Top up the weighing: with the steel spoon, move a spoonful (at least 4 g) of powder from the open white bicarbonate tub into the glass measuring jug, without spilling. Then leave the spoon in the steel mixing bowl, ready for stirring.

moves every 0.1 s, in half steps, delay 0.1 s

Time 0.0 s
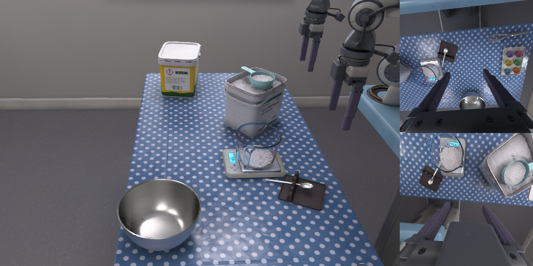C534 R592624540500600500495500600080e645524504 L586616440500600500505500400080e647524412

hold
L500506503501494499500
L497516508502484496500
L492536518502466493500
L486558529502446487500
L483578540502428485500
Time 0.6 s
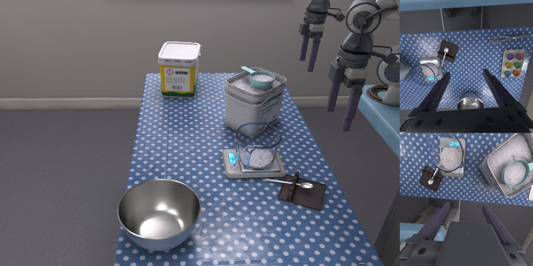C534 R592624540500600500495500600080e645524504 L585618441502600501511500401080e645524413

L481590547502416482500
L482596552504408480500
L482598554502406479460
L480600556501404480460
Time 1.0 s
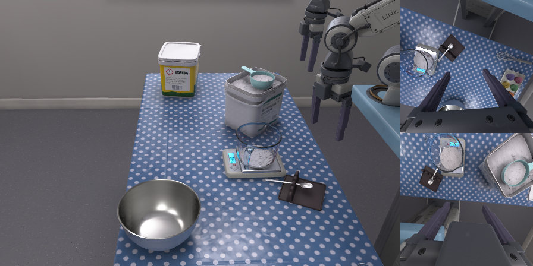C534 R592624540500600500495500600080e645524504 L582633449511599505555498417079e628529421

L480600556499404482460
L482598557499404482484
L482596557498406480500
L480596559498406480500
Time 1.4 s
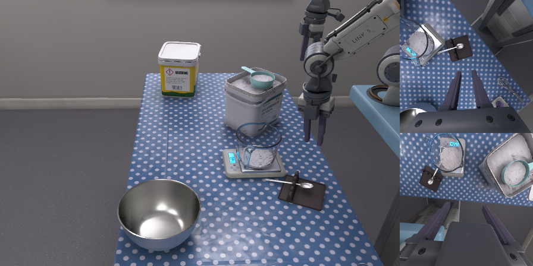C534 R592624540500600500495500600080e645524504 L579648458518598512589490455024e614536428

L480596559497406481500
L480596559495404480500
L480596559494404481500
L479596557494404481500
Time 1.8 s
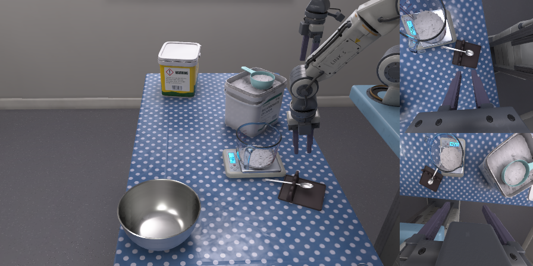C534 R592624540500600500495500600080e645524504 L577661466520596518598480497024e606543433

L479596557494406481500
L478596556494406481500
L476596554492406483500
L478594550492406483500
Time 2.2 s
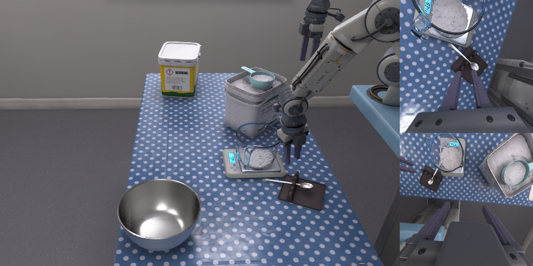C534 R592624540500600500495500600080e645524504 L573678476519595525581470551024e595557441

L481590547494408484500
L484578539494422487500
L486562529495438491500
L492540518496460493500
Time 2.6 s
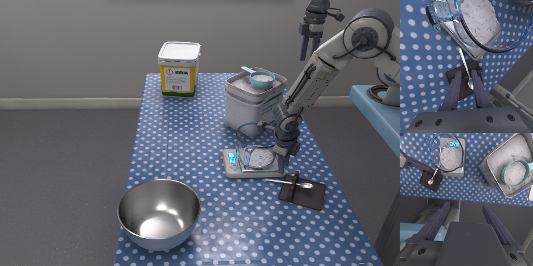C534 R592624540500600500495500600080e645524504 L570692483514595529546468583024e591567447

L495522510
hold
hold
hold
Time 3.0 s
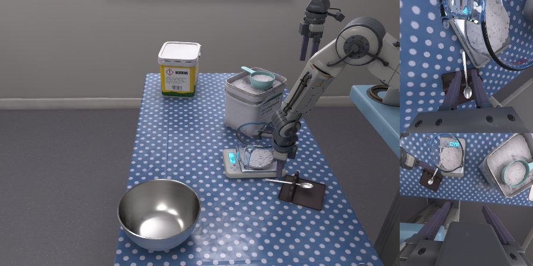C534 R592624540500600500495500600080e645524504 L570695484513595530534468588024e590570448

L500500500500500500492
L503508503
L504518504
L507532510
L508544512500498500500
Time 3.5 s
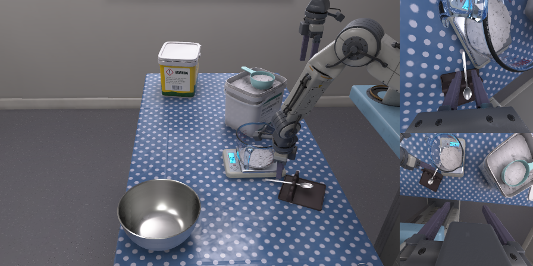C534 R592624540500600500495500600080e645524504 L570698485513595530534468588016e589571449

L506550513
L507548510
L505542509
L504536507
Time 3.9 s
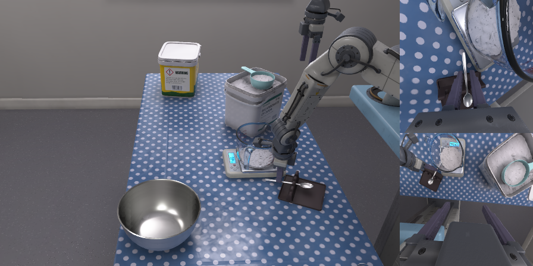C534 R592624540500600500495500600080e645524504 L571705487513595530533468589016e588578452

L501528504
L500520503
hold
hold
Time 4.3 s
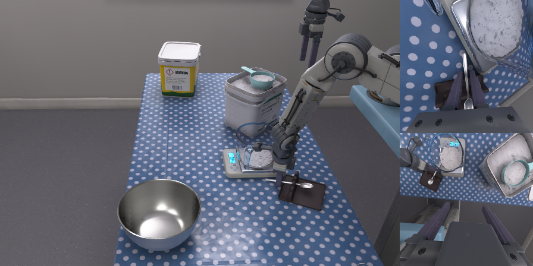C534 R592624540500600500495500600080e645524504 L571709488512595530533468589016e587581453

hold
L500502500500500500484
hold
hold
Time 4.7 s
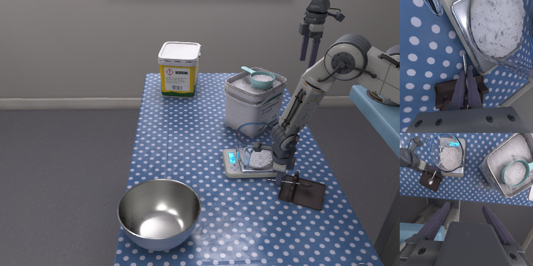C534 R592624540500600500495500600080e645524504 L571709488512595530533468589001e587581453

hold
L501494499
L500482497
L499464496
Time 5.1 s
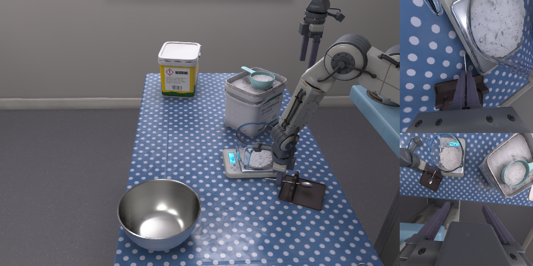C534 R592624540500600500495500600080e645524504 L571708487512595530533468589001e588580453

L496448493
L498448491
L499464493
hold
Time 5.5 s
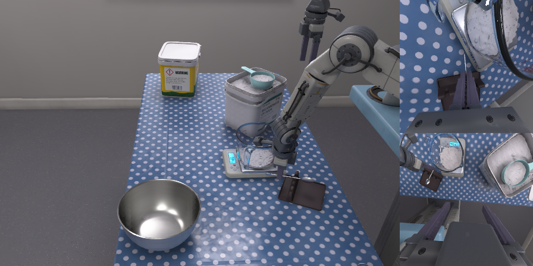C534 R592624540500600500495500600080e645524504 L571702486512595530533468589001e589575451

hold
hold
hold
L492482494504500502500
L482462486510500502500
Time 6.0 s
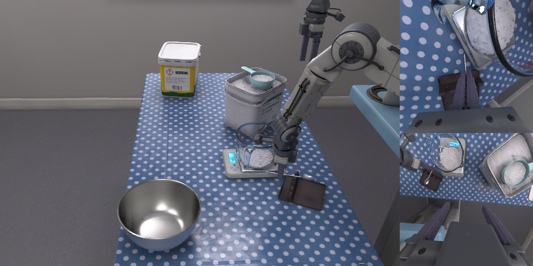C534 R592624540500600500495500600080e645524504 L571700486512595530533468589001e589573450

L470424476520502501500
L459390473531504504500
L454364491545508508500
L452350522556512514500
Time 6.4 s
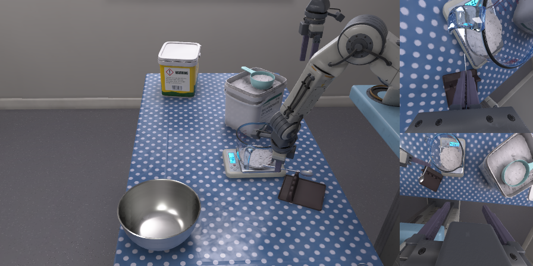C534 R592624540500600500495500600080e645524504 L566689483512591540535459584001e589567444

L450356567566518521500
L450366605569522529500
L448380636568524536500
L449392655565524541500
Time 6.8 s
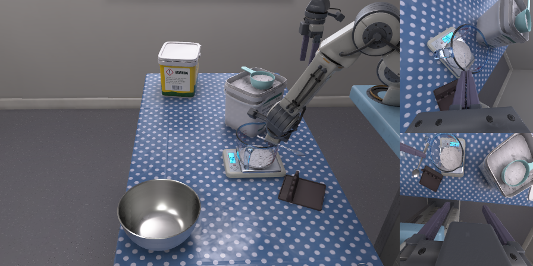C534 R592624540500600500495500600080e645524504 L559667493508574567547438563001e591558435

L451400663562522544500
L455404668559520547500
L460404667560516548500
L465404667559514549500
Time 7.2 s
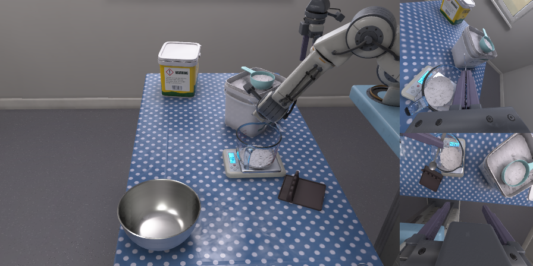C534 R592624540500600500495500600080e645524504 L551651518503550587568435535001e591562440

L474404667561512550500
L481404669563508551500
L494412665566504548500
L504422656566498546500
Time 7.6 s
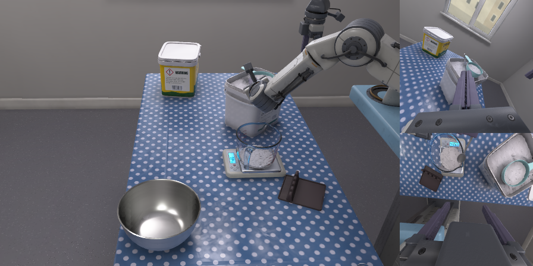C534 R592624540500600500495500600080e645524504 L547636544500519598585448510001e591571450

L513444627556496535500
L515464594544494528500
L513482556528496515500
hold
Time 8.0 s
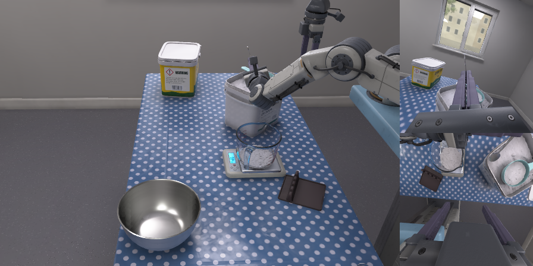C534 R592624540500600500495500600080e645524504 L549627564497488599594465498001e593588463

hold
L501500504
hold
hold
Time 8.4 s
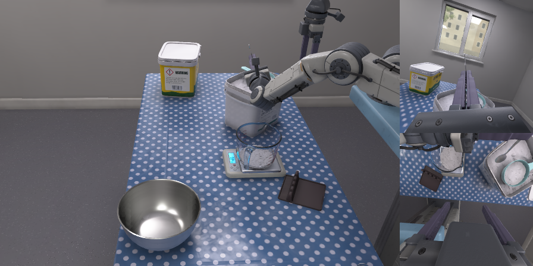C534 R592624540500600500495500600080e645524504 L549627565497486599594466498001e593590464

L507510499500500506500
L516522499501500513500
L527540500502500523500
L535554500500500530500
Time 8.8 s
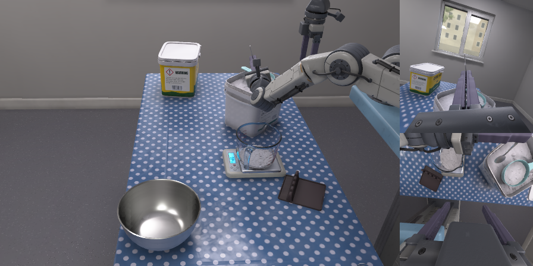C534 R592624540500600500495500600080e645524504 L551629565498485599595469498001e593590464

L535560500500500530500
L533558500499500525500
L521550500501500516500
L513544499
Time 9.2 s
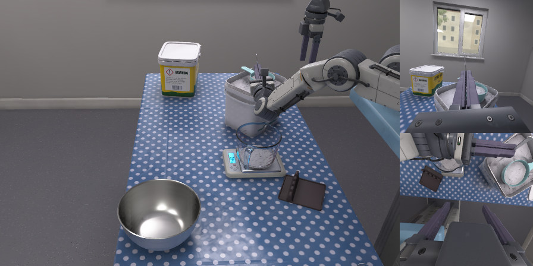C534 R592624540500600500495500600080e645524504 L556637565500485599599484498001e594595466

L506538500
L503542500
L503546500
L500542500497500497500
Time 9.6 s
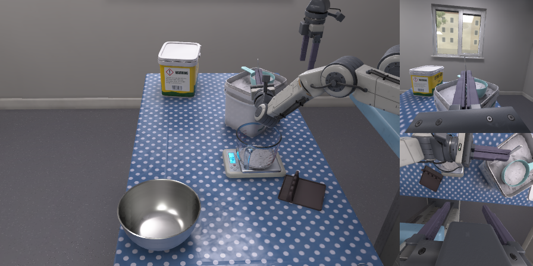C534 R592624540500600500495500600080e645524504 L556642565500483599599486498001e594600466

L492534500496498487500
L479528500494496476500
L465526500493494460500
L453530499491492446500
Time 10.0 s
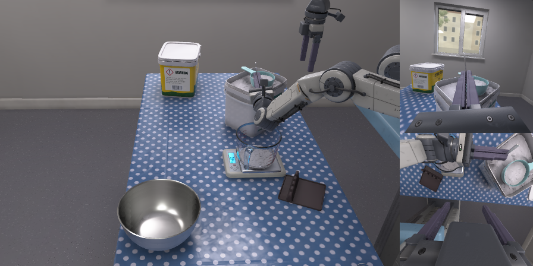C534 R592624540500600500495500600080e645524504 L555644566498483599598480499001e593603467

L446534500492490437500
L445538499489488434500
L448540499490488436500
L450538499489488437500
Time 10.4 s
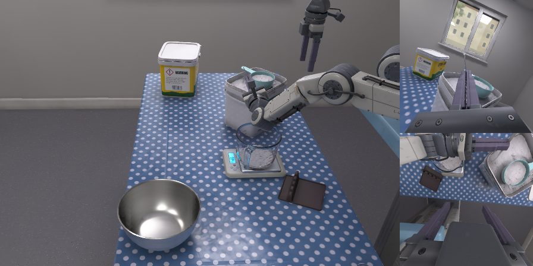C534 R592624540500600500495500600080e645524504 L546649566488490599585447505002e593605466

L456530499490490441500
L460520501493494444500
L465506500497498449500
L467496500501500450500
